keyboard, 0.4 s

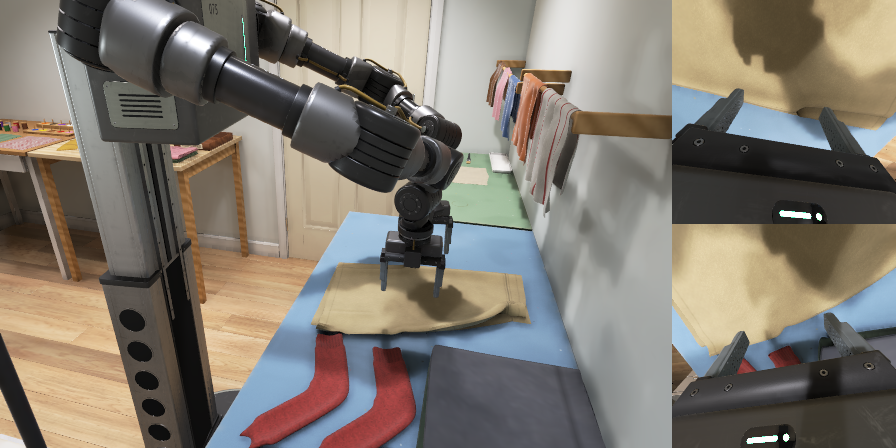R 159 509 773, 0 100 4, 98 0 -21, 100. L 224 514 963, 2 100 -6, -99 3 15, 100. Base. Camera 1410, 0 42 91, 100 0 0

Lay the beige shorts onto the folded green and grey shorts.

R> d16 f2 w6 k1 q1 j1 L> a3 r1 w2 i2 e1 j1
